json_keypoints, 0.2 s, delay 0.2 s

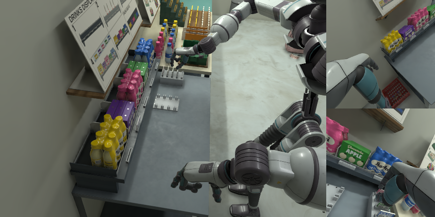R 650 -351 182, 33 0 -94, 93 -20 33, 5, tips 21 40 153, 24 76 155, 9 55 93. L 487 648 357, 0 1 -100, -99 17 0, 85, tips 21 14 152, 22 -130 152, 9 -54 93. Base. Camera 562 1095 1089, 8 -74 -67, -99 -15 5
{"right": {"points": [610.0, -350.6, 294.9, 638.2, -348.5, 177.6, 661.3, -353.4, 185.7], "thumb": [21.2, 39.9, 153.0], "index": [23.7, 75.9, 154.9], "middle": [8.7, 54.6, 92.8]}, "left": {"points": [487.3, 646.8, 477.4, 435.4, 657.0, 357.5, 539.1, 638.9, 357.2], "thumb": [21.1, 13.8, 151.8], "index": [21.6, -129.5, 152.4], "middle": [8.5, -54.4, 92.7]}, "base": [0.0, 0.0, 0.000]}

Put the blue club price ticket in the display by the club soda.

{"right": {"points": [594.4, -428.0, 276.9, 622.2, -425.7, 159.5, 645.7, -430.7, 167.7], "thumb": [21.3, 39.2, 153.0], "index": [23.7, 75.6, 154.9], "middle": [8.7, 54.6, 92.9]}, "left": {"points": [487.4, 646.7, 477.1, 435.3, 657.0, 357.3, 539.1, 638.9, 356.9], "thumb": [21.7, 13.9, 151.5], "middle": [8.5, -54.6, 92.0]}, "base": [0.1, 0.1, 0.000]}
